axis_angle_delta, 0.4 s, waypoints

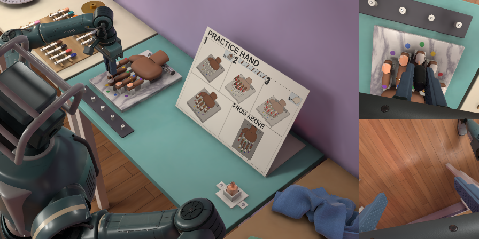R 57 -589 950, 0 0 -100, 0 100 0, 110. L 353 456 889, -1 1 -100, -26 97 1, 18. Base. Camera 32 -912 2045, 27 65 -72, 91 -41 -3

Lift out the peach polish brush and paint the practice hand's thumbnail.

right position: 0.0 0.0 0.0
left position: 0.4 0.1 -0.2; rotation: 0.54 -0.61 -0.58 0.1; gripper: 0.8
base: 0.0 0.0 0.0
